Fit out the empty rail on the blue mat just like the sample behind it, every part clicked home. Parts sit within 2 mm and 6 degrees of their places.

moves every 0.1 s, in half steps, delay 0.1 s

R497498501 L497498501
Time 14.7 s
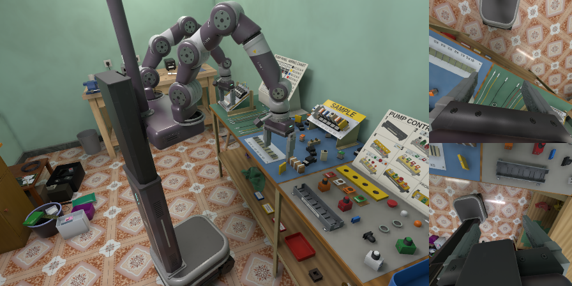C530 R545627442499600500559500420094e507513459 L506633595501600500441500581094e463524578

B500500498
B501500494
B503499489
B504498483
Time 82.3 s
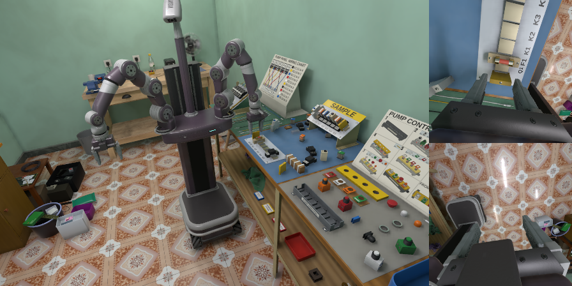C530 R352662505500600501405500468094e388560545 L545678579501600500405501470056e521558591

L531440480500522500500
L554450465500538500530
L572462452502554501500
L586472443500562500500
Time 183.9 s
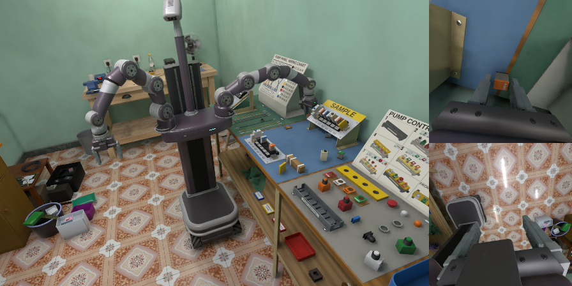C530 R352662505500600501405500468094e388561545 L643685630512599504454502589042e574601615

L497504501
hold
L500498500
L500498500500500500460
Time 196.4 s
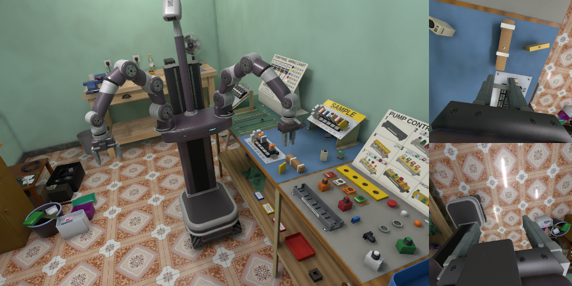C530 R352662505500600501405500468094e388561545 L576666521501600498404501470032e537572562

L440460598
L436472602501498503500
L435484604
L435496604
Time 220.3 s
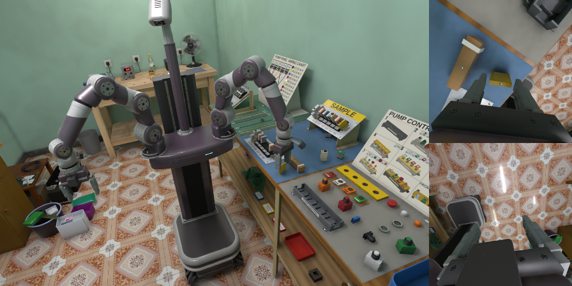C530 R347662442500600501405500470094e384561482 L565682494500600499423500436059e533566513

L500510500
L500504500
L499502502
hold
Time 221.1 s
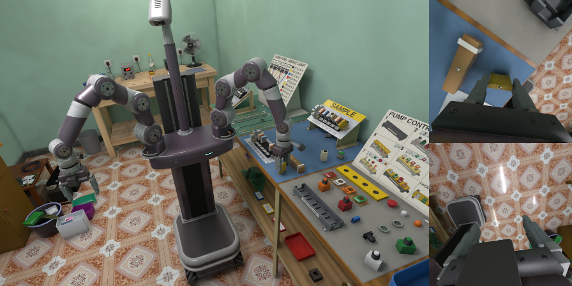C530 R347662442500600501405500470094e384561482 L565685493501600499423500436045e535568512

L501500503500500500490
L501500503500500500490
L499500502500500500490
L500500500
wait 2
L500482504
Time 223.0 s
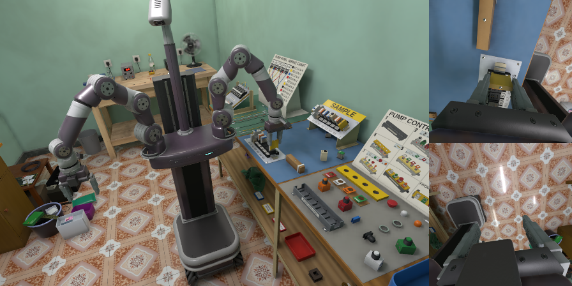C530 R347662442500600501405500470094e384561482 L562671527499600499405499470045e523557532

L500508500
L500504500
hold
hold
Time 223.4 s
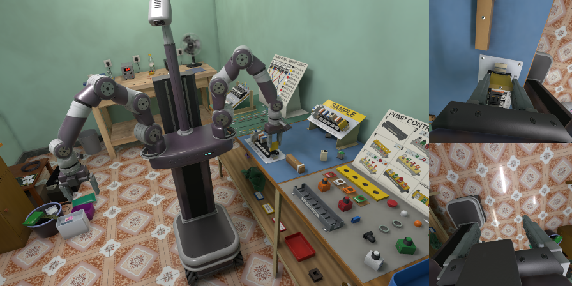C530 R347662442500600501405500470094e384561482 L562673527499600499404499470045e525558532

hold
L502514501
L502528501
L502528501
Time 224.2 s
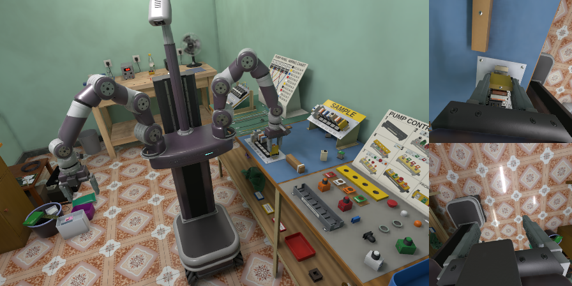C530 R347662442500600501405500470094e384561482 L562679527499600499404499470045e530561532

L499502502
hold
L500500500
hold
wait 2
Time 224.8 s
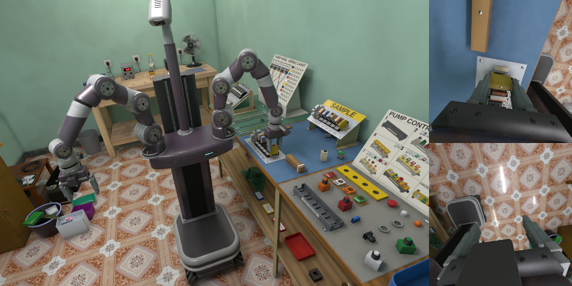C530 R347662442500600501405500470094e384561482 L562680527499600499404499470045e530561532

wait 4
L500502500
L500506500
L500510500
L500510500
L500510500
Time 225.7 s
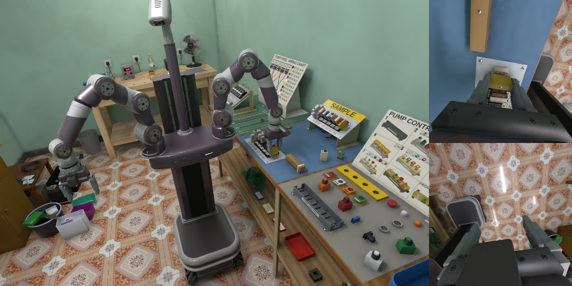C530 R347662442500600501405500470094e384561482 L562681527499600499404499470045e532562531

L499510502
L499512502
L500512500
L500512500
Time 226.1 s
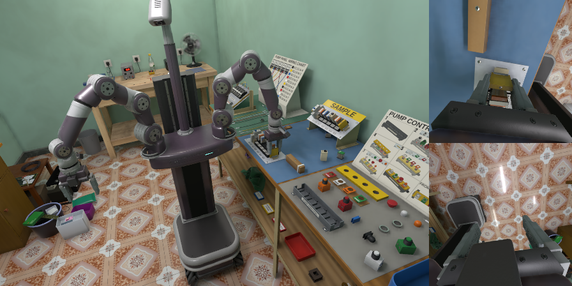C530 R347662442500600501405500470094e384561482 L562683527499600499404499470045e534563531

L500518500
hold
hold
hold
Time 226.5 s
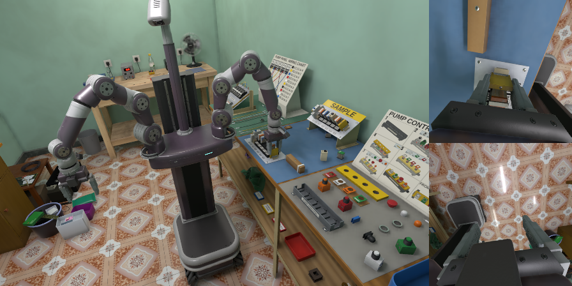C530 R347662442500600501405501470094e384561482 L562684527501600500404500470045e534564531

L499510502
L499504502
L499500502
L499496502
hold
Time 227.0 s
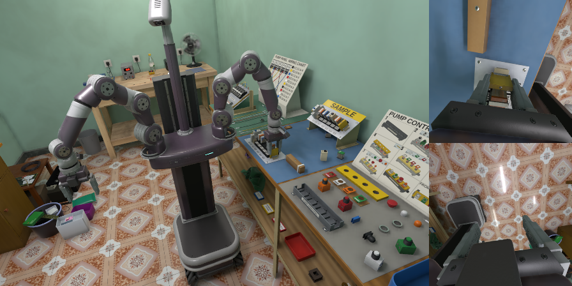C530 R347662442500600501405500470094e384561482 L562684527501600500404500470045e533563531

hold
L499496502501500503512
hold
hold
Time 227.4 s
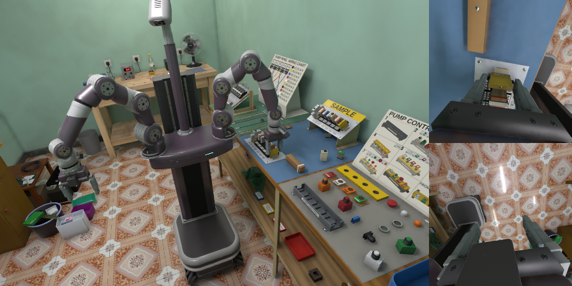C530 R347662442500600501405500470094e384561482 L562683527500600500404500470057e533563531

hold
L500496500
L500480500
L503462499
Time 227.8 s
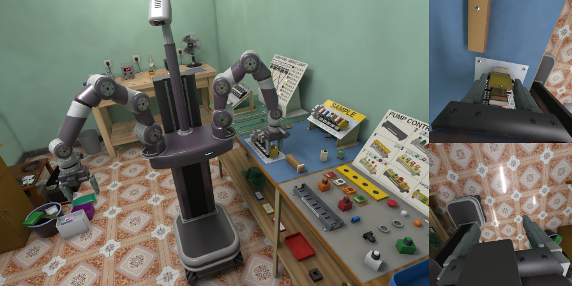C530 R347662442500600501405500470094e384561482 L562683527499600500404499470057e533563531

L513442496500504500500
L531430492500508500500
L562432485498516499500
L591442477498522499485
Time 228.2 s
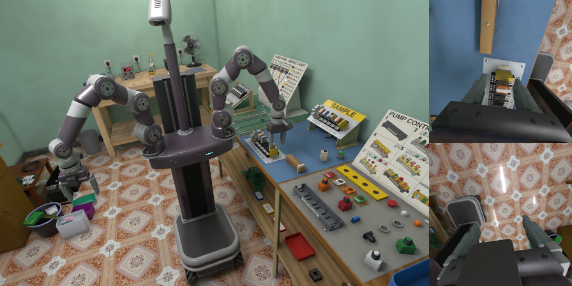C530 R347662442500600501405500470094e384561482 L568668525500600499403500477057e525557532

L610458471500526500500
L619474467501530498500
L623488467499532497500
L623498467499532497500
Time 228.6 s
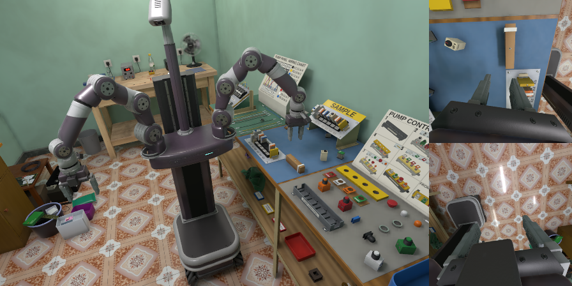C530 R347662442500600501405500470094e384561482 L589661519500600500400500495042e534560529

L620514468499530497500
L615528469498530495500
L596540475498526495500
L573546481498518495500
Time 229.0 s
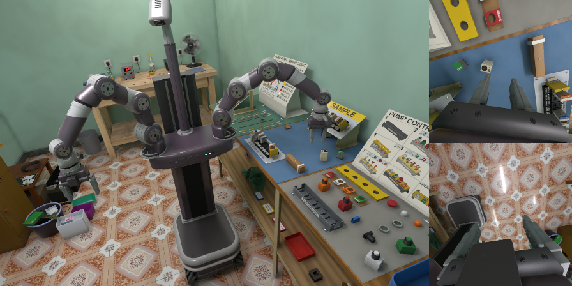C530 R347662442500600501405500470094e384561482 L616666512501600499402501519042e556576524

L542544488500510496500
L519534494499506497500
L505522498
L502510501
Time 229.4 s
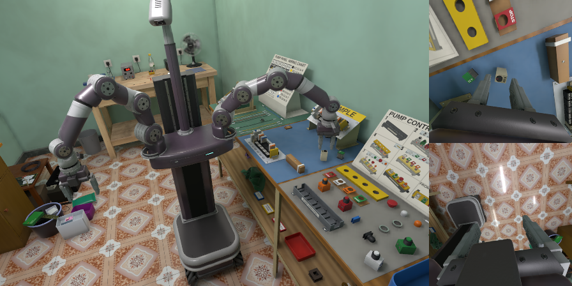C530 R347662442500600501405500470094e384561482 L622673510502600499403502524042e561583523

hold
hold
hold
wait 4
L495512504502500501500
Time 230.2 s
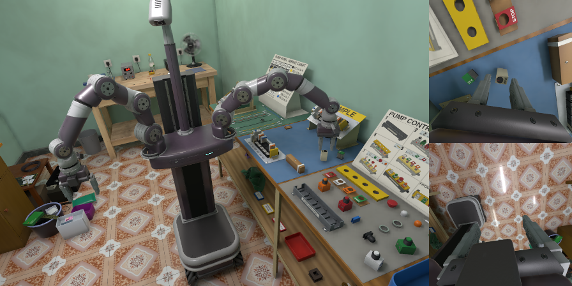C530 R347662442500600501405500470094e384561482 L622674510503600499403503524042e561584523

L495526506503500504500
L497532505
L498528504
L497520501
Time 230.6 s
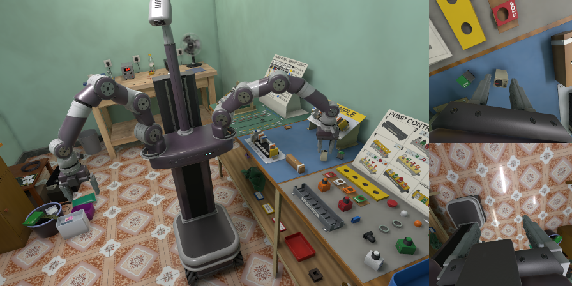C530 R348662442500600501405500470094e384561482 L622680511501600500403501524042e563587523

L497514501
L499508502
L499504502
hold
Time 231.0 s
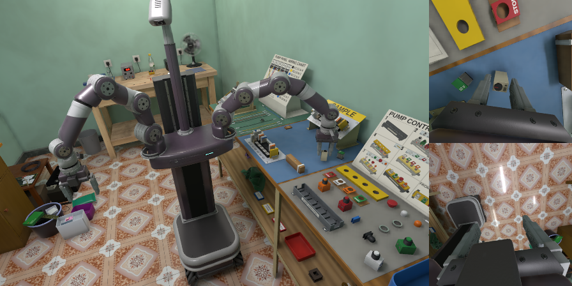C530 R347662442500600501405500470094e384561482 L622682511501600500403501524042e564588523

hold
L497498501500500500460
L497498501500500500460
L497500501500500500473
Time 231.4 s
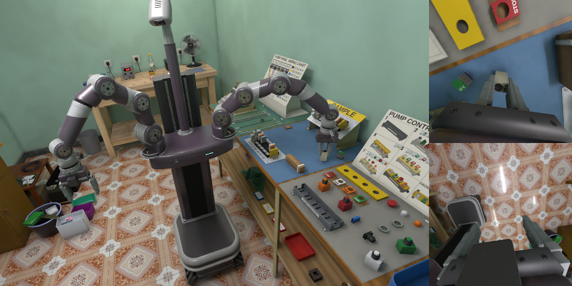C530 R347662442500600501405500470094e384561482 L622683511501600500403501524027e564588523

hold
L500498500
hold
hold
L499500502
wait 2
L497482501
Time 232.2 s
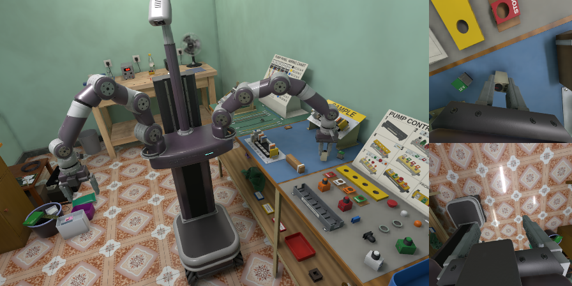C530 R347662442500600501405500470094e384561482 L622683511501600500403501524027e564589523

L495460502500498500500
L485436508501496498500
L470420514500492500500
L450414523499488502500
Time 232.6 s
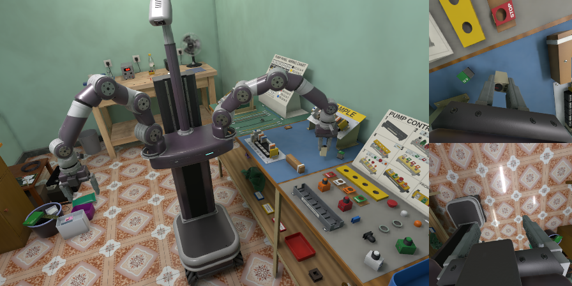C530 R348662442500600501405500470094e384561482 L618671513502600500402502521027e559580524

L430416531499484502500
L412428540501478503500
L403442544501476503500
L397458546501476503500
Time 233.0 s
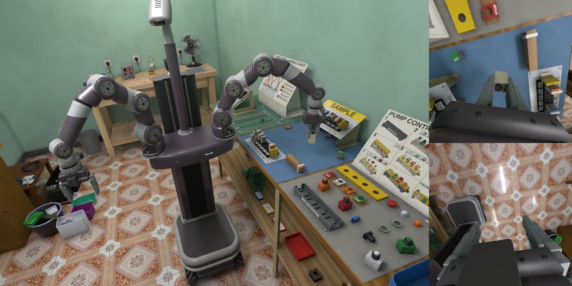C530 R347662442500600501405500470094e384561482 L604657519502600500400502508027e547567528

L394472549501474503500
L391484549501474503500
L389496548499474502500
L392514548499474502500
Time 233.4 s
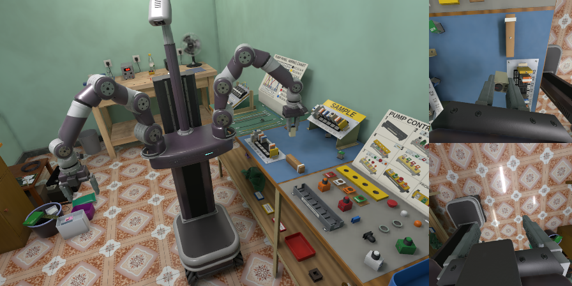C530 R347662442500600501405500470094e384561482 L582653529502600499401502490027e527556533

L397530546501474503500e442484513
Re498500499 L413546538501478503500e470490509
Re500504500 L433556529501484503500e500496509
Re502506501 L459556519501490503500e523504507
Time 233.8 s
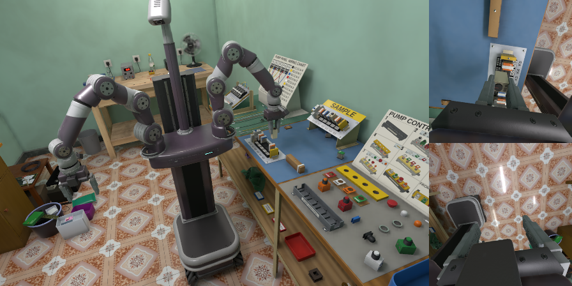C530 R347662442500600501405500470094e384561482 L562660538502600499404502473027e514552536

L479548510
L492534503
L499522502
L500512500
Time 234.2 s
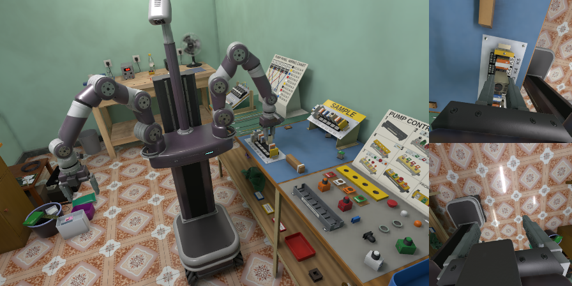C530 R347662442500600501405500470094e384561482 L557670540501600499405500470027e520554537

L500506500
hold
L502502501
hold
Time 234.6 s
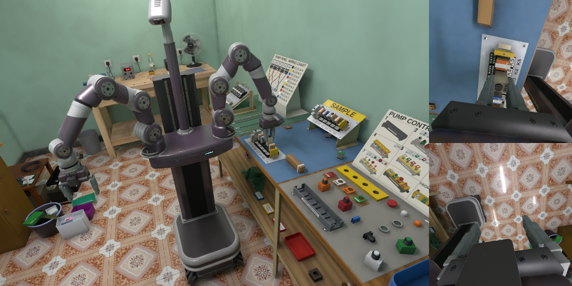C530 R347662442500600501405500470094e384561482 L558671540501600499405501470027e522555538

L500500500
hold
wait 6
L501502503
L501506503
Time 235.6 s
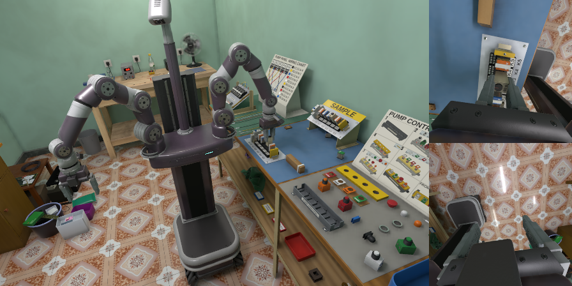C530 R347662442500600501405500470094e384561482 L558672540501600499405501470027e522555538

L499510502
L500512500
L500512500
L500512500
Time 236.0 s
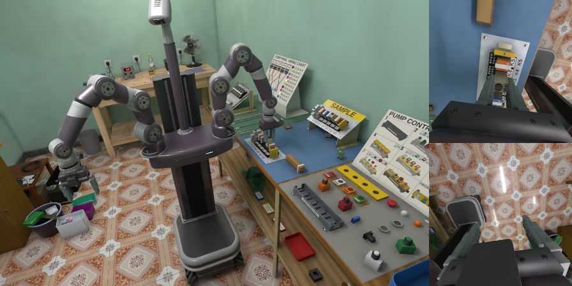C530 R347662442500600501405500470094e384561482 L558674540501600499405501470027e524556538

L500514500
L500518500
L500522500
L500524500
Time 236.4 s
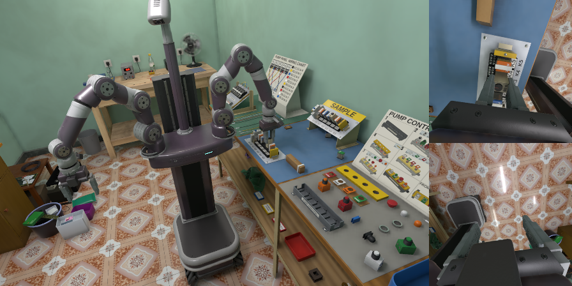C530 R347662442500600501405500470094e384561482 L558675540502600499405501470027e525556538

L500522500
hold
hold
L500512500
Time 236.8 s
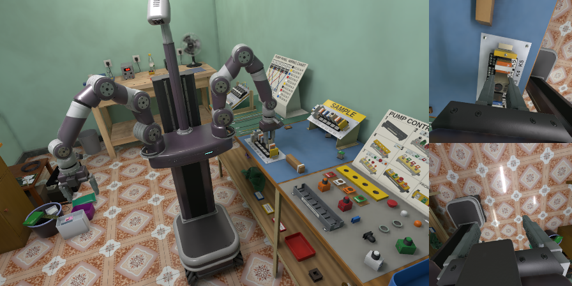C530 R347662442500600501405500470094e384561482 L558676540501600500405501470027e526557538

L500504500
L500500500
L500496500
hold
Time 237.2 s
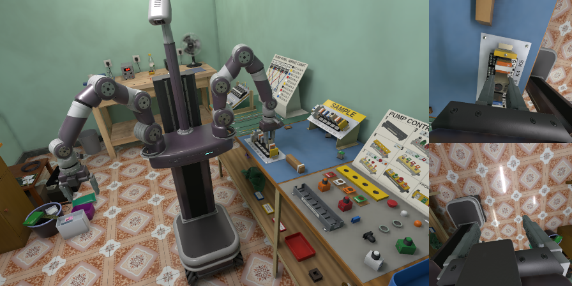C530 R347662442500600501405500470094e384561482 L558675540501600500405501470027e525557538

hold
L500496500500500500513
hold
hold
hold
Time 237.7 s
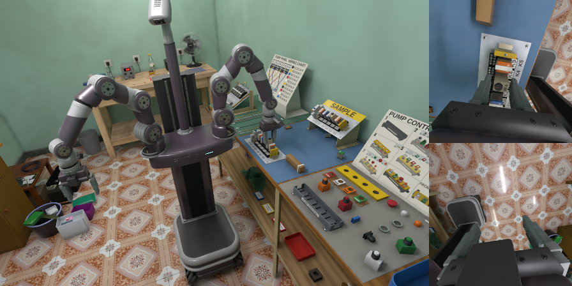C530 R347662442500600501405500470094e384561482 L558675540501600500405501470040e525557538

L499498502
L499484502
L500466500
L504454500498498499500
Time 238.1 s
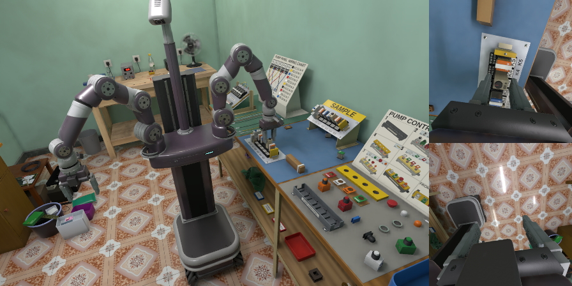C530 R347662442500600501405500470094e384561482 L557673540501600500405501470040e524556538

L512454504494496499500
L529466508488494496500
L545482512482488495500
L557498516475482492500
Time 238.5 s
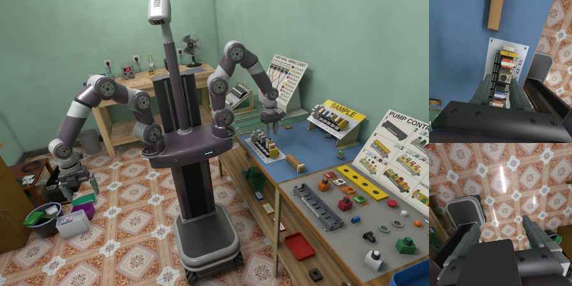C530 R347662442500600501405500470094e384561482 L562664541504600494406501467040e517553538

L567506519472478488500
L570510521472474485500
L570512521471472483500
L569512522473472482500
